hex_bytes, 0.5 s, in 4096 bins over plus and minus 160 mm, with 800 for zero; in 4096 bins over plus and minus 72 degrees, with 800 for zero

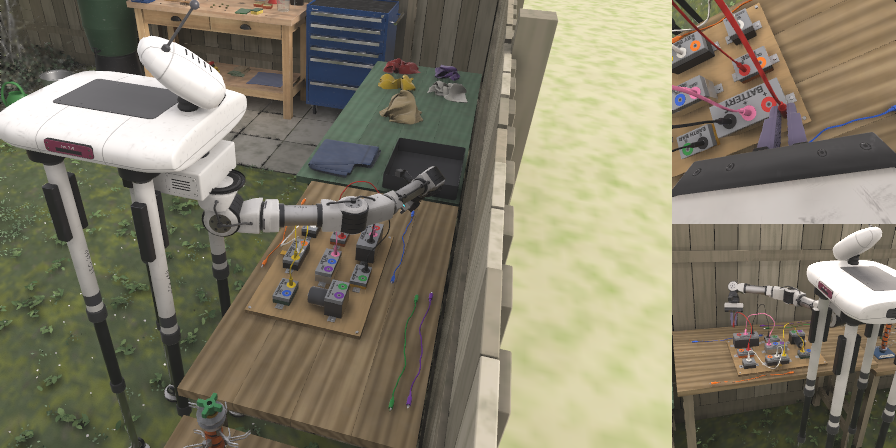R 228 1038 1579, -54 80 28, 46 0 89, 10. Base. Camera 1984, 2 57 82, 100 -4 0

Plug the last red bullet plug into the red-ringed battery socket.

88A6B78EA7C1986840FFF800800800
